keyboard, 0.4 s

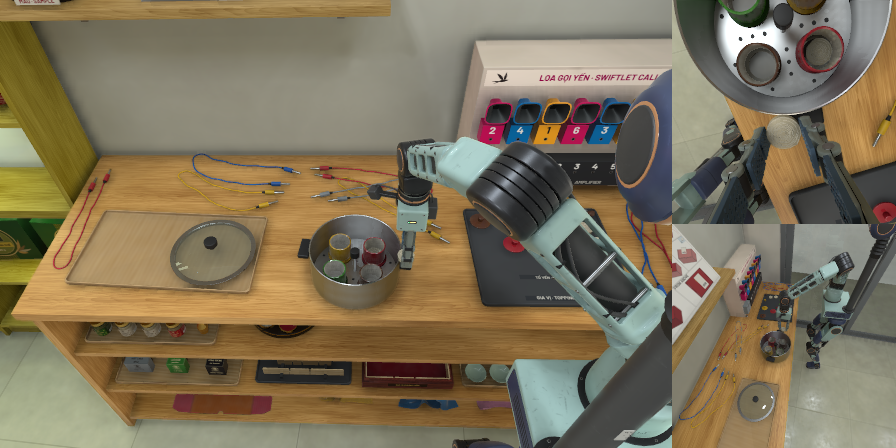R 138 867 716, 1 100 1, 10 -1 99, 39. Base. Camera 1006, -2 73 68, 100 3 0

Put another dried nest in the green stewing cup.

> a97 w4 x1
